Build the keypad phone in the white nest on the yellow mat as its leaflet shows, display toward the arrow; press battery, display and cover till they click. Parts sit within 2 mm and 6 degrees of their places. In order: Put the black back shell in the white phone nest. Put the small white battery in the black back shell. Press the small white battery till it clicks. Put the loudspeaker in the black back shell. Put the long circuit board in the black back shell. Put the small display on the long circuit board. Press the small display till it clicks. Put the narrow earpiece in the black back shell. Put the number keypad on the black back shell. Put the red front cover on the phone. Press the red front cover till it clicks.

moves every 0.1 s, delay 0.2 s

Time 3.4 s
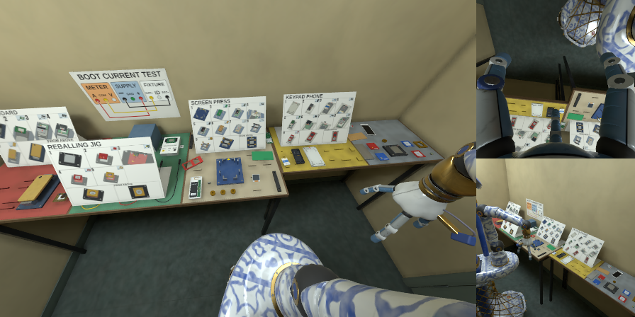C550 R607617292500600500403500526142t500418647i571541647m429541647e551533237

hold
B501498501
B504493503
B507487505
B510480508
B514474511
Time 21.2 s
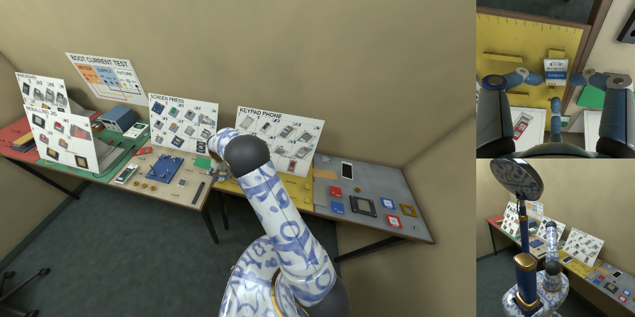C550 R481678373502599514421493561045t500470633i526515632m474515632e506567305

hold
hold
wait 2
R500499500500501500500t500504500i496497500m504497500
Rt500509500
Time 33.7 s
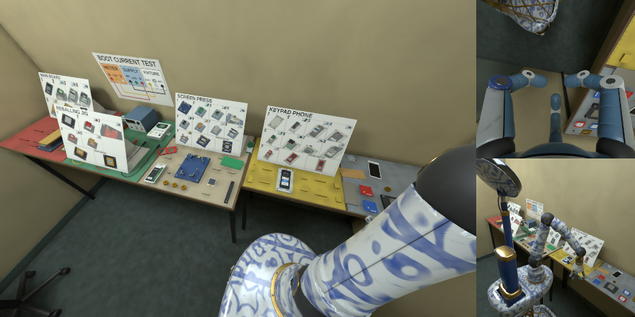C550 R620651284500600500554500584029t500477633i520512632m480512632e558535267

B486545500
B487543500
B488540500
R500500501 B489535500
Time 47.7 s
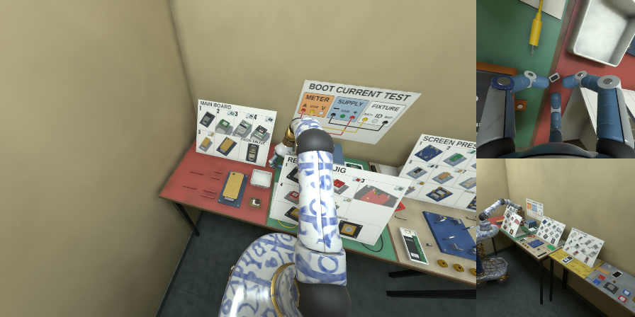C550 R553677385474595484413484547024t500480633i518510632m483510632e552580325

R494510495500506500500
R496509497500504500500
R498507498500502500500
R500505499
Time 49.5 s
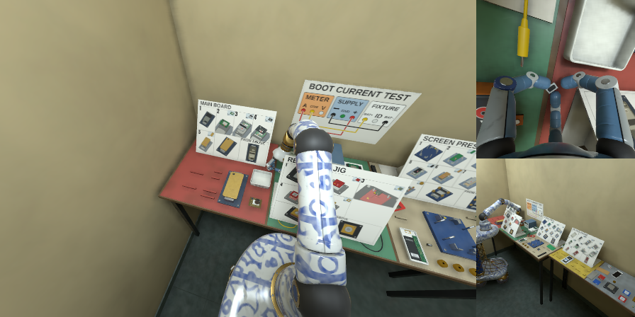C550 R550682382472595486417484554017t500483632i515508632m486508632e551579325

Rt500500499i499500499m502498498
Rt500501498i498499498m504497497
Rt500504499i497499498
Rm504497498
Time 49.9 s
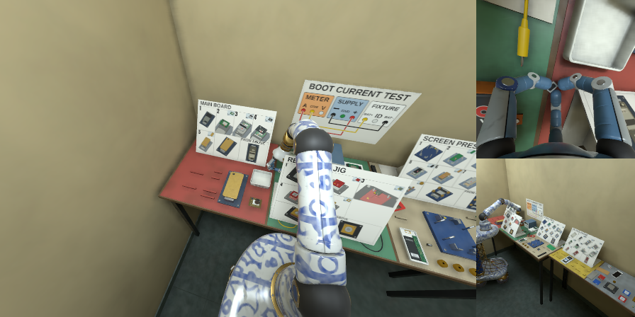C550 R550682382473595486417484553013t500484633i511506632m488508633e551579325

R500497500t500504498i498499499
R500494500
R500491500m502495498
R500488500
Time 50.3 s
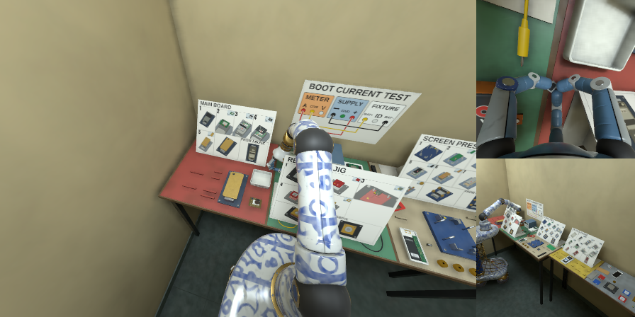C550 R550681382473595486417484553010t500485633i509505630m490509632e551579325

R501480500
R501471500
R500459500
R500449500e495480487
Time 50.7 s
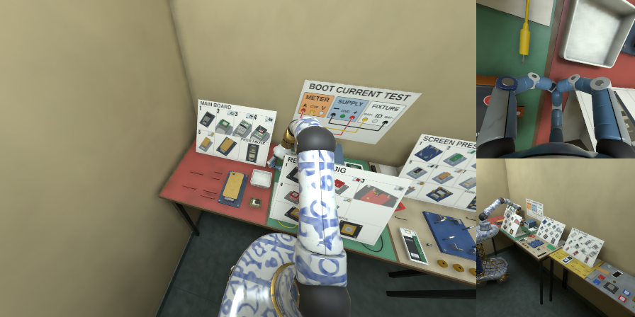C550 R550676382473595486417484553010t500485633i509505630m490509632e551575323

R500445500m501494498
R500447499
R500455500
R500464500
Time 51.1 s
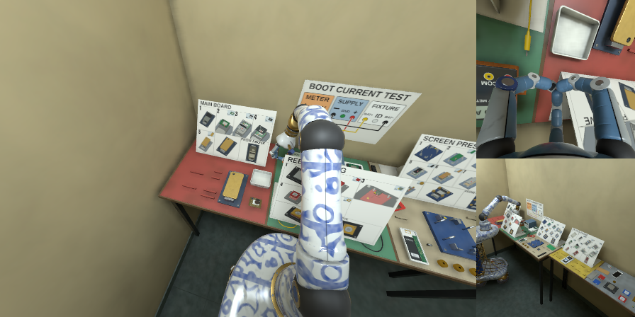C550 R550652382473595486417484553010t500485633i509505630m490508633e549565316

R500477500
R500487500
R500494500
R500498500
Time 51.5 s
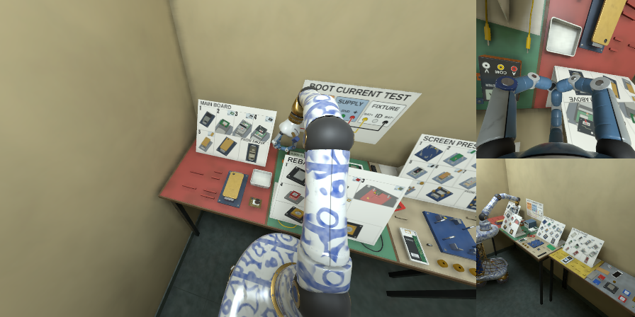C550 R550640382473595486417484553010t500484633i509505630m489508633e549562314

hold
hold
B500499500
B500497500
B500493500
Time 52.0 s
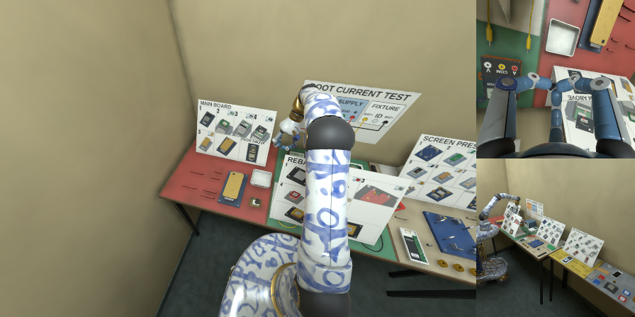C550 R550638382473595486417484553010t500484633i509505630m489508633e550562314

B499489500
B499485500
B499482501
B499478501
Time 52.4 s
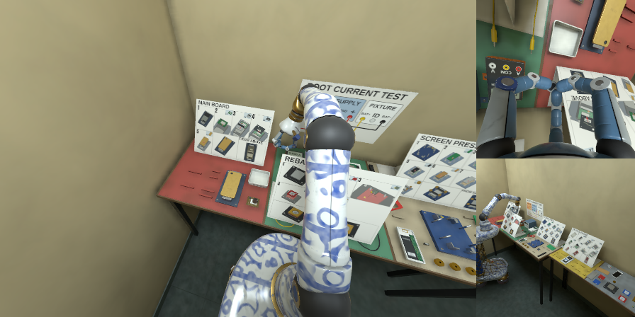C550 R550638382473595486417484553010t500484633i509505630m489508633e549562314

B499475500
B498471501
B498467501
B498464501
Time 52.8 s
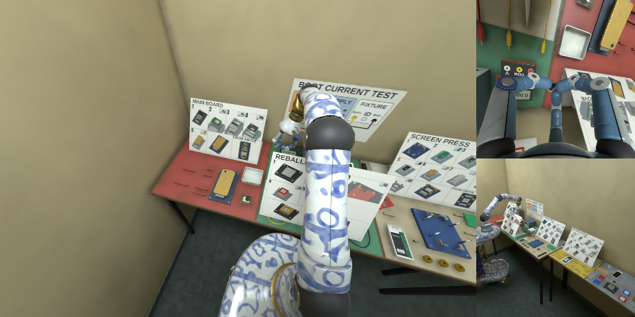C550 R550638382473595486417484553010t500484633i509505630m489508633e548562314

B498461501
B497458501
B497455501
B497452501
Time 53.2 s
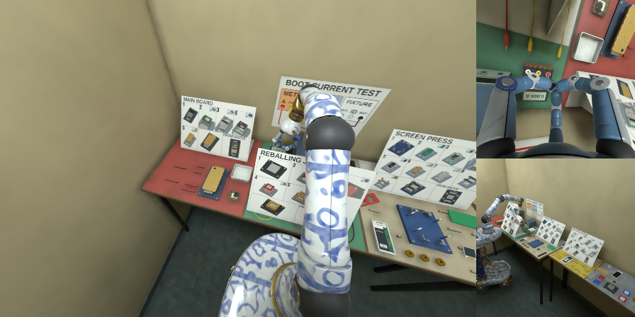C550 R550638382473595486417484553010t500484633i509505630m489508633e548562314

B497449501
B497447501
B497445501
B496443501
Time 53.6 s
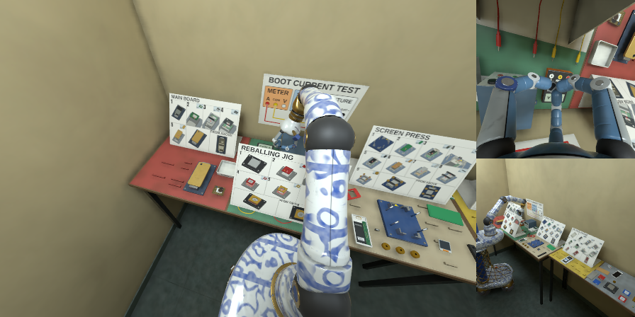C550 R550638382473595486417484553010t500484633i509505630m489508633e547562315

B496442501
B496439502
B497438502
B497436501
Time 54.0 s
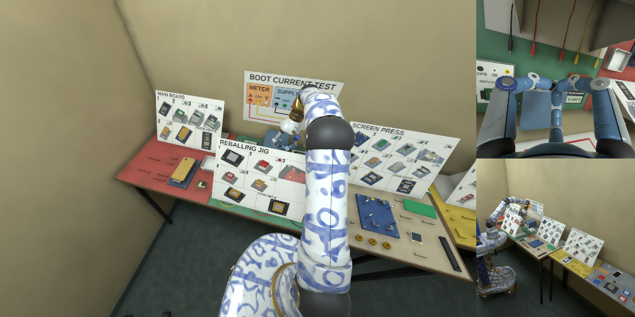C550 R550638382473595486417484553010t500484633i509505630m489508633e547562315

B496435501
B496435502
B496435502
B496433501
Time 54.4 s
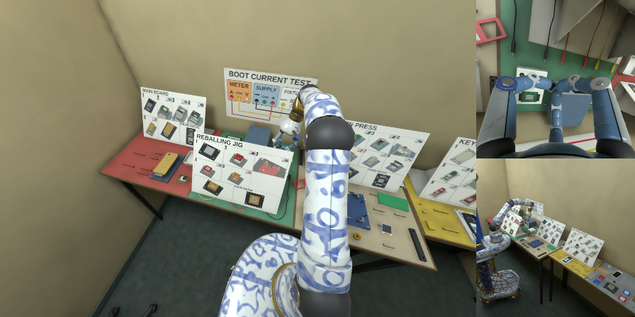C550 R550638382473595486417484553010t500484633i509505630m489508633e546562315

B496433501
B496434502
B496433502
B496434501
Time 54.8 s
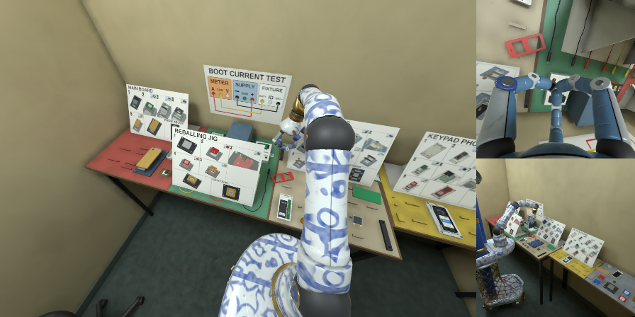C550 R550638382473595486417484553010t500484633i509505630m489508633e546562315

B496434501
B496436502
B496437502
B496438501
